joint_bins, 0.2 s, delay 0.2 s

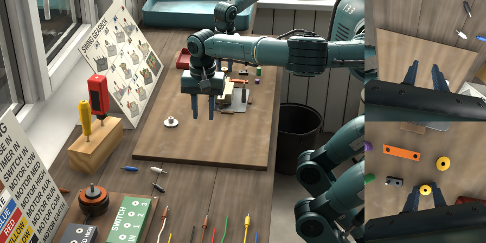R joints 86 39 -98 93 86 -80 -60, 489 -178 34, 0 1 -100, 91 42 0, 28. L joints 118 50 -124 92 -72 79 125, 491 305 143, -1 0 -100, 100 0 -1, 32. Torso joints 292. Base. Camera 288 1635 973, 16 -83 -54, -98 -18 -2

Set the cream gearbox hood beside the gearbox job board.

130 129 129 129 130 125 128 82 128 128 128 128 128 128 128 74 128 128 128 128
